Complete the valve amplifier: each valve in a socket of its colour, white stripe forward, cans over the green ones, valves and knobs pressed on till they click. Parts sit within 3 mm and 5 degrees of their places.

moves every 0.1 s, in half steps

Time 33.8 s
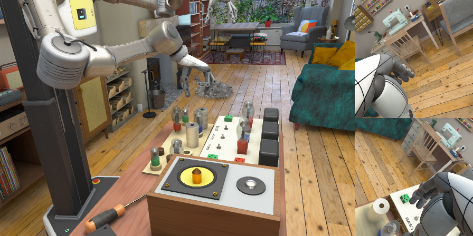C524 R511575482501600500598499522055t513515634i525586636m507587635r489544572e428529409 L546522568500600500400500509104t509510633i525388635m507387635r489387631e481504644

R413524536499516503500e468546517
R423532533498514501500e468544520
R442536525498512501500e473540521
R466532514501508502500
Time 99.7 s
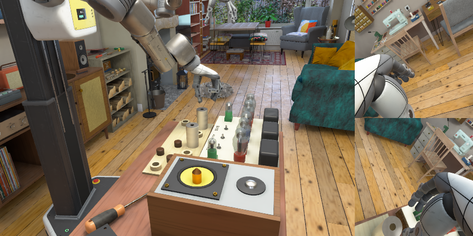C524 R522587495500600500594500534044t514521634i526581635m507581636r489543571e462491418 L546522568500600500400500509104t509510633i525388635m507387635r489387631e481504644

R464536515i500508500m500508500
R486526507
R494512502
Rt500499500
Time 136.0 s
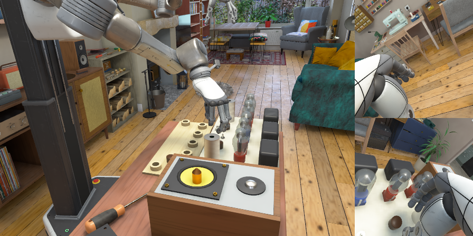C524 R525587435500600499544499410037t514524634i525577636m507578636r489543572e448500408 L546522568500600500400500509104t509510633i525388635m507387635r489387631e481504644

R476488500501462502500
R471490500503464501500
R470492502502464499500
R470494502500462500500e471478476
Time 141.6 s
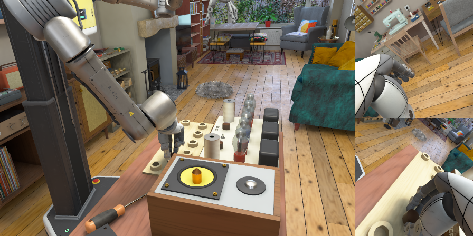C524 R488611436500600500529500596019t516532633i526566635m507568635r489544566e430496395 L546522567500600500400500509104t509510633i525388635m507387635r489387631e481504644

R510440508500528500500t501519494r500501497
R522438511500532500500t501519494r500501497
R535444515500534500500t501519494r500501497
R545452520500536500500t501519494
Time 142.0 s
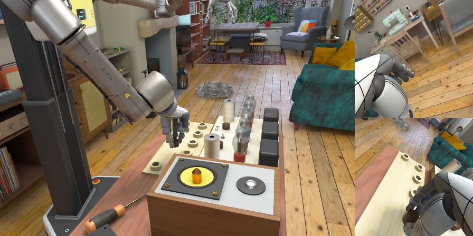C524 R493599438500600500550500586019t516532634i526566635m507568635r489545562e427487393 L546522568500600500400500509104t509510633i525388635m507387635r489387631e481504644

R552462523500536500500t501519494r500501498
R555470523499534498500t501519494
R557476524499534498500t501519494r500502499
R559480525500534500500t501519494
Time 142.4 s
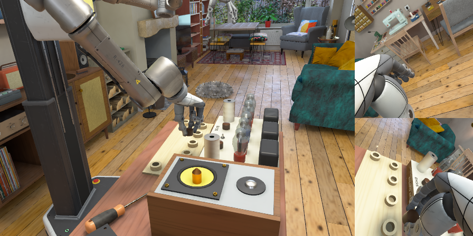C524 R504593441499600500569501572019t516532634i526566635m507568635r489546561e433483395 L546522567500600500400500509104t509510633i525388635m507387635r489387631e481504644

R561484526499534498500t501519494
R563488527499534498500t500519494
R563492527499536498500t500519494
R561494526499536498500t500519494i498489496
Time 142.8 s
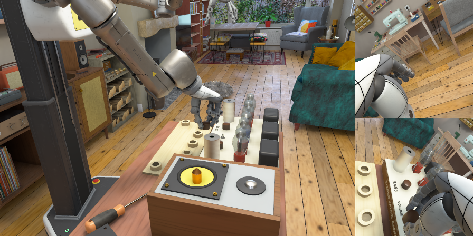C524 R520591447499600500587501549019t516532634i526566635m507568635r489547560e442482400 L546522567500600500400500509104t509510633i525388635m507387635r489387631e481504644

R559496525499534498500t500519494
R552500523499530498500t500519494
R539504517499522498500t500519494
R522504511499514498500t500519494
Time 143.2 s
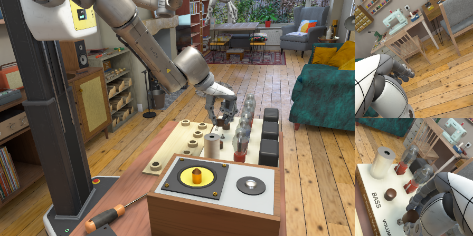C524 R531591451499600500596501528019t516532634i526566635m507567635r489547560e451483406 L546522568500600500400500509104t509510633i525388635m507387635r489387631e481504644

R508500504t500519494
Rt500519494
Rt500519494
Rt500519494
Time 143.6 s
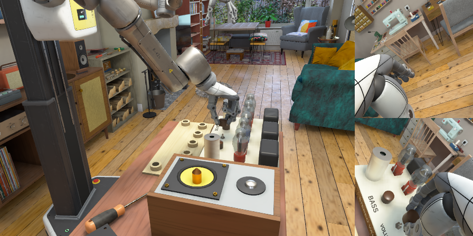C524 R532591452500600500597500526019t516532634i526566635m507567635r489547560e452484407 L546522568500600500400500509104t509510633i525388635m507387635r489387631e481504644

R498508501t500519494
R500526500t500519494
R500536500t499519494
R499532503t499519494
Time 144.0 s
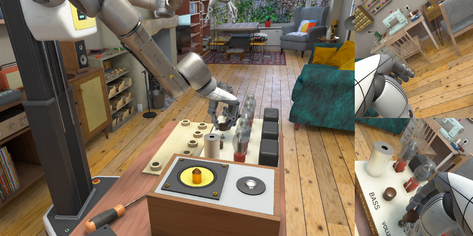C524 R533596452500600500597500526019t516532634i526566635m507567635r489547560e452489408 L546522568500600500400500509104t509510633i525388635m507387635r489387631e481504644

R499526503t499519494
R498520501t499519494
R497516502t499519494
R496516501t499519494
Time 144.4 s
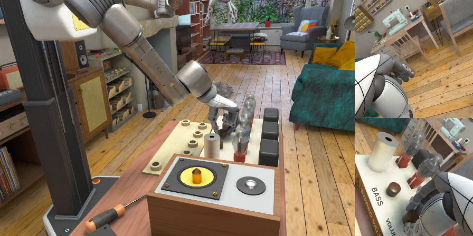C524 R533601452500600500597500526019t516532634i526566635m507567635r489547560e452494409 L546522568500600500400500509104t509510633i525388635m507387635r489387631e481504644

R498512501t499519494
Rt499519494
Rt499520494i498491497m500492497
Rt499520494
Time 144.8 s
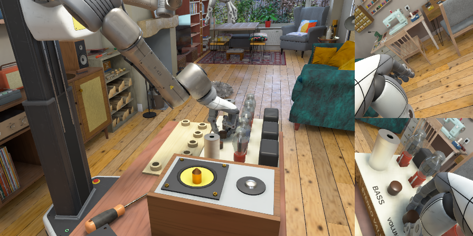C524 R533603452500600500597500526019t515531634i525565635m507567634r489547560e451496409 L546522568500600500400500509104t509510633i525388635m507387635r489387631e481504644

Rt499520494
Rt499510498i499495499m500496499
R497502499t500501500i501500500m499500500
R497500499t500500499i500501500m500501500
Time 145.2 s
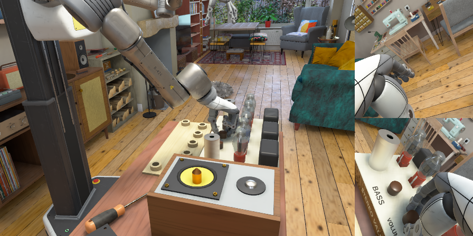C524 R533603452500600500597500526021t515530634i526566635m506568635r489547560e451496409 L546522568500600500400500509104t509510633i525388635m507387635r489387631e481504644

Rt500500499
Ri500501500m500501500
Rt500499500i500501500m500501500
R497484499t499496500i500506500m500506500
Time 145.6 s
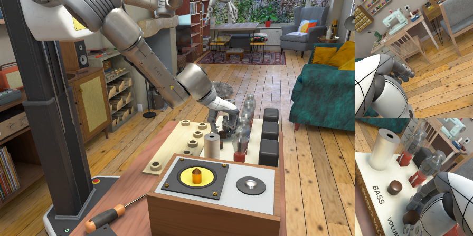C524 R533603452500600500597500526024t515528633i526568635m507569635r489547560e451496409 L546522568500600500400500509104t509510633i525388635m507387635r489387631e481504644

R496460498t499493501i500511500m500508501r500498505
R497456499t500502501i500501500m500497501r500496511
R497476502t501509500i500501500m500490500r500497510
Rt502513500i500501500m500488500
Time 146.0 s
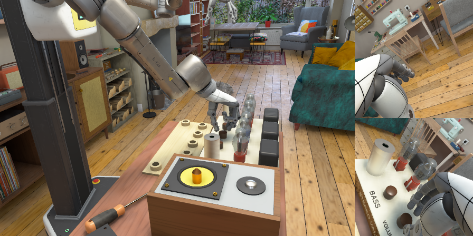C524 R533596451500600500597500526023t515531634i526573635m507566635r489543571e451490408 L546522568500600500400500509104t509510633i525388635m507387635r489387631e481504644

R498498501t502511500m500495500
Rt500503500m500496500
Rt500503500
Rt500505498i499496499m500496498
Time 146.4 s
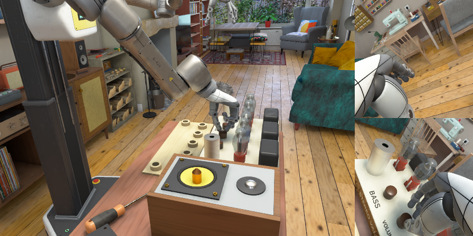C524 R533597451500600500597500526014t517538634i526576635m507561635r489543571e451490408 L546522568500600500400500509104t509510633i525388635m507387635r489387631e481504644

Rt502520493i499489498m499491496r500500497
Rt500500501i500498500m500500501r500501500
Rt499495503i501499501r500500501
R498500501i501497501m501504502
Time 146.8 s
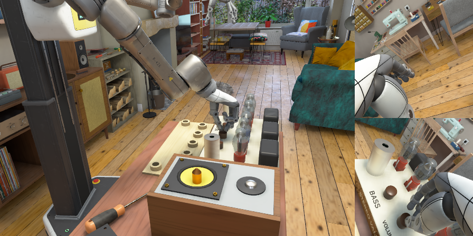C524 R533597451500600500597500526007t517542634i526571635m507560635r489544571e451490408 L546522568500600500400500509104t509510633i525388635m507387635r489387631e481504644

R498502501i500492500
R497506502t500504499i499496500m500499499
R497512502t500500499i500495500m500501500
R496516501t500499500i500496500m500501500
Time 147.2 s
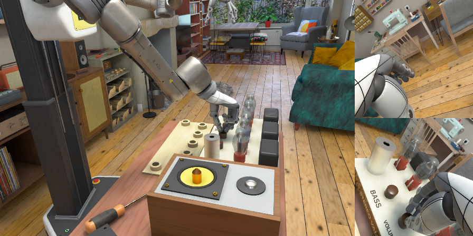C524 R533598452500600500597500526003t517542634i526563635m507559634r489543572e451491408 L546522568500600500400500509104t509510633i525388635m507387635r489387631e481504644

R494520499
R494526499t500498501
R493532500
R493536500m500504503
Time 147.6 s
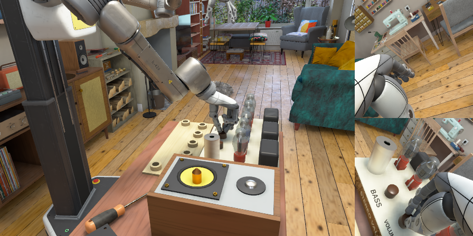C524 R533598452501600500597500526002t517541634i526561635m507558633r489543572e451493408 L545521568500600500400500509104t509510633i525388635m507387635r489387631e481504643

Rm500505503
Rm500506504
hold
Rt500498500m501507505
R493538497m501508505
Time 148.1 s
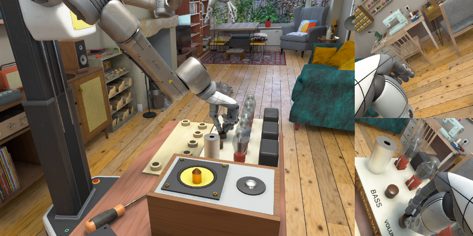C524 R533598452500600499597500526002t517540634i526561635m506558633r489543572e452492409 L545522568500600500400500509104t509510633i525388635m507387635r489387631e481505643

R492544498i500500501m501509506e498534508
R492544498t500499501
R492546498m501510506
hold
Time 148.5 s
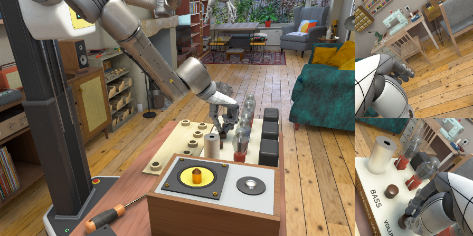C524 R533598452500600499597500526003t517541634i526561636m507558634r489543572e453492409 L545521568500600500400500509104t509510633i525388635m507387635r489387631e481504643

R492546498m501511507
hold
R493532497t499494501i500504499m501517506
R493508497t499493501m501519506
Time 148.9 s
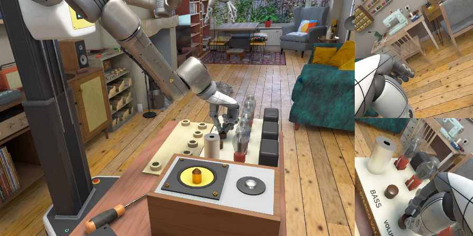C524 R533598452500600499597500526003t517540634i525561636m507558634r489543572e453491409 L545522568500600500400500509104t509510633i525388635m507387635r489387631e481504643

R496482498t499493502i500503500
R497458499t499495500i500504500m501522506
R494434502t499495499i500507500m500507499
R489414505t499493499i500510500m499500496
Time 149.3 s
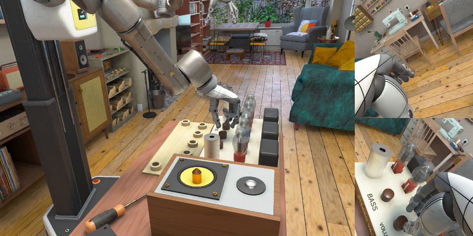C524 R533593451500600500597501526023t516533635i525566635m508579640r489543572e452484407 L547522567499600500400499509104t509510633i525388635m507387635r489387631e481504644

R483404507t499491499i500511500m499500496
R477406509t498490500i500511500m500504498
R465414512t498491500i500509500m500507499e488418496
R451424517i500506500m500505500
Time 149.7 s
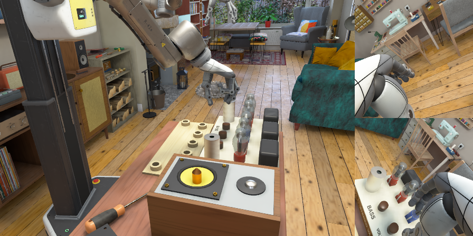C524 R528571453501600500597500526045t514520634i525581635m507582635r489543572e448466404 L546522568500600500400500509104t509510633i525388635m507387635r489387631e481504644

R435436523
R422454527
R416472529
R419490527e477492487
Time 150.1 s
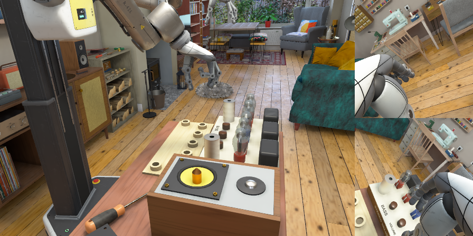C524 R513561458501600500597499526050t513518634i526584635m507584635r489543572e439458400 L546522568500600500400500509104t509510633i525388635m507387635r489387631e481504644

R433500522e484500491
R455502516
R474500511
hold
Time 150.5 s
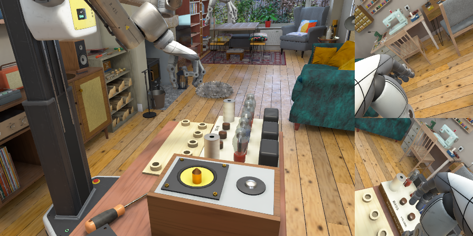C524 R502561462500600500597500526050t513518634i526584635m507584635r489543572e435458398 L546522568500600500400500509104t509510633i525388635m507387635r489387631e481504644

hold
hold
hold
hold
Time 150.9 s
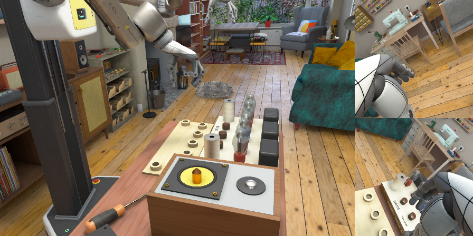C524 R502561462500600500597500526050t513518634i526584635m507584635r489543572e435458398 L546522568500600500400500509104t509510633i525388635m507387635r489387631e481504644

hold
hold
hold
hold
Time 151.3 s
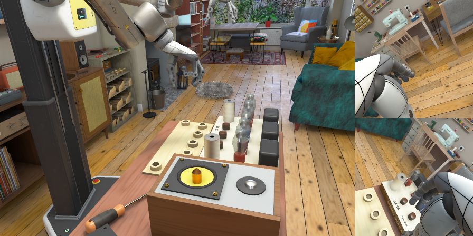C524 R502561462500600500597500526050t513518634i526584635m507584635r489543572e435458398 L546522568500600500400500509104t509510633i525388635m507387635r489387631e481504644

done
